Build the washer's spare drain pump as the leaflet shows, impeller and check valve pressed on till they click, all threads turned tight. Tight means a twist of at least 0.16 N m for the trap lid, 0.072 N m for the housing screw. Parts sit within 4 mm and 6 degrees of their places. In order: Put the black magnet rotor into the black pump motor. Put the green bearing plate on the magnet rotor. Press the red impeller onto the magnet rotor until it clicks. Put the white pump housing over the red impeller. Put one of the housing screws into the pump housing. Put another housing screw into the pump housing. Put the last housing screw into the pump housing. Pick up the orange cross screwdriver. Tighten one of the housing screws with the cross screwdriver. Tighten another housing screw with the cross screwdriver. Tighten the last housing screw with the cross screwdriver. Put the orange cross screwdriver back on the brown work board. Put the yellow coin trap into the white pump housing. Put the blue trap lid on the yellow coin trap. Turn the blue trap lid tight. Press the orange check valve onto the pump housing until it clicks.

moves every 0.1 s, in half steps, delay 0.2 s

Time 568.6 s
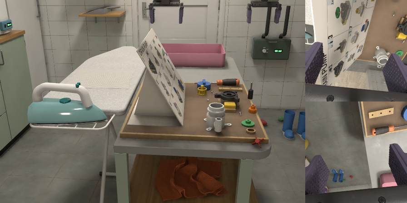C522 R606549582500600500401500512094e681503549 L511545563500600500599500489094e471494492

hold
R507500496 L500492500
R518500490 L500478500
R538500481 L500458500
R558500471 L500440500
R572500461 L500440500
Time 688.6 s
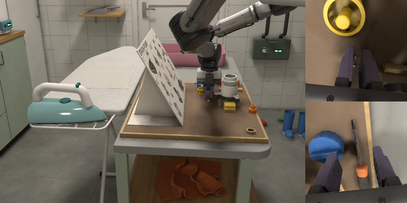C522 R556610612500600500510500600050e624527585 L554621566500600499599500489013e528541497

hold
hold
L500500500500500500487
hold
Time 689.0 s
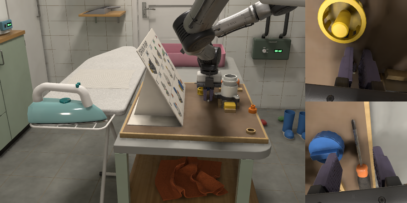C522 R556610612500600500510500600050e624527585 L554623566500600500599500489013e529541497

hold
hold
hold
hold
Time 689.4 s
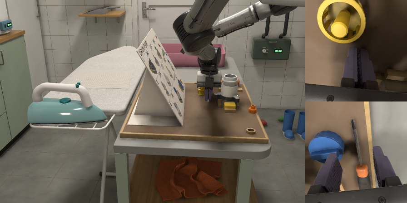C522 R556610611500600500510500600050e624527585 L554623566500600500599500489002e529541497

L499492497500498500500
L494484494500496500500
L479480481500488500500
L464480461500478500500
L454486435500466500500e416512442
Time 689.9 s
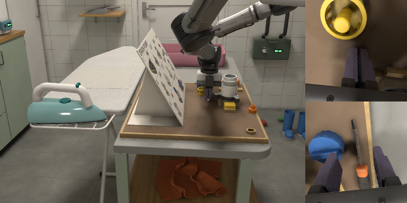C522 R556610612500600500510500600050e624527585 L553621565500600500600500492002e524541495

L452496413500456500500e413516424
L466502397500452500500
L487502391498450499500
L510506396498454499500
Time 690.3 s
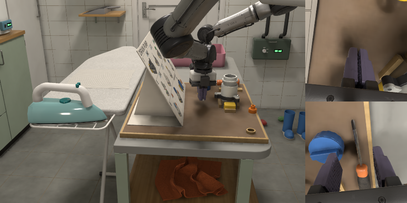C522 R556610612500600500510500600050e624527585 L544619550500600500598500519002e507545479

L522512411500460500500
L523518436500470500500
L517520459500480500500
L510516482500490500500
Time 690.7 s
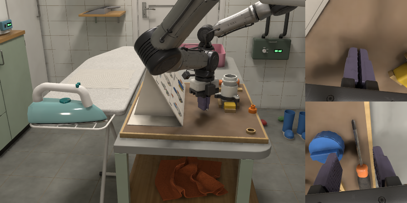C522 R556610611500600499510501600050e624527585 L546620529500600500587500549002e502551463

L504512495
hold
hold
hold
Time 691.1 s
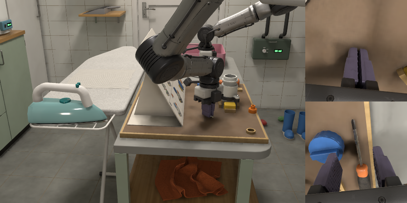C522 R556610612500600500510500600050e624527585 L548623526500600500583500555002e504553461

L500500500500500500510
L500500500500500500508
hold
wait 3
L500494500
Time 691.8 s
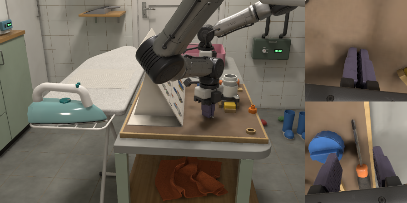C522 R556610611500600500510500600050e624527585 L548623526500600500584500555010e504553461

L500482500e490492505
L500472500
L500470500
L500478500
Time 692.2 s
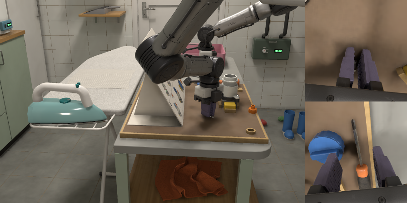C522 R556610611500600500510500600050e624527585 L548621526500600500584500555010e502552462

L500490500
L500498500
hold
hold
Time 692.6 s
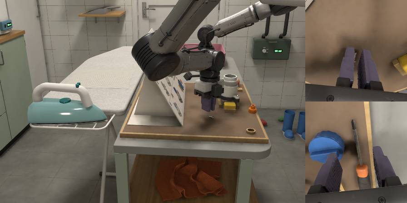C522 R556610611500600500510500600050e624527585 L548617526500600500584500555010e501551461

L500500500498510499522
L501498498494524498500
L504494495489544496500
L504492493485560495500
L502492492483570495500
